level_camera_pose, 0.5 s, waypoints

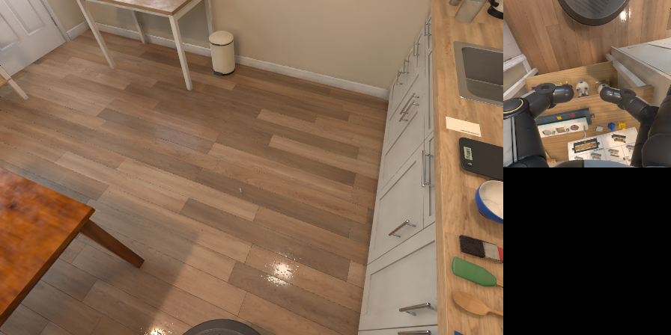R 146 603 -539, 3 100 5, 58 -6 81, 36, tips 0 -31 158, 30 124 157, 0 28 160, -30 125 157. Base. Head 150 55. Camera 1651, 0 82 57, 100 0 0
R537651115503600505558494581036t500500500i500500500m500500500r500500500 B500500500 E500500

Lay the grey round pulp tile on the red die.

R537651115503600505558494582036r500499501 B445500501
